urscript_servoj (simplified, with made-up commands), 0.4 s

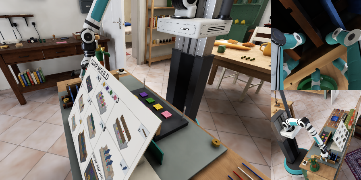R joints 9 58 91 2 27 78, 636 -88 66, 7 1 -100, 1 -100 -1, 66, tips 0 -41 146, 38 -13 146, 24 33 146, -24 33 146, -39 -13 147. Torso joints 781. Base. Camera 782 674 441, -43 -74 -52, -86 50 0
servoj([0.1603, 1.0106, 1.5824, 0.0400, 0.4794, 1.3634])
rq_move(149)
set_thumb([0.000, -0.041, 0.146])
set_index([0.038, -0.013, 0.146])
set_middle([0.024, 0.033, 0.146])
set_ring([-0.024, 0.033, 0.146])
set_little([-0.039, -0.013, 0.147])
set_torso([0.781])
set_base([0.000, 0.000, 0.0000])

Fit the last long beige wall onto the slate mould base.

rq_move(188)
set_thumb([0.000, -0.027, 0.146])
set_index([0.025, -0.008, 0.146])
set_middle([0.016, 0.022, 0.146])
set_ring([-0.015, 0.022, 0.147])
set_little([-0.025, -0.008, 0.147])
set_base([0.000, 0.000, -0.0003])
